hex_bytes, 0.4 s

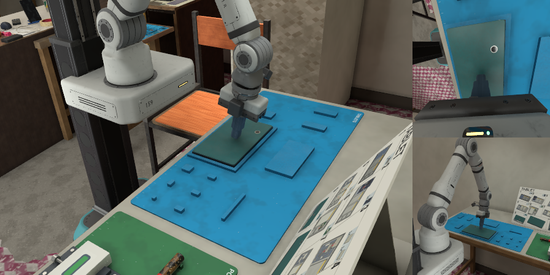R 47 530 864, -18 98 12, 81 21 -55, 0. Base. Camera 568, -3 53 85, 100 6 0

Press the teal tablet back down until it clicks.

7F07998585BE7E4802FF3800800800
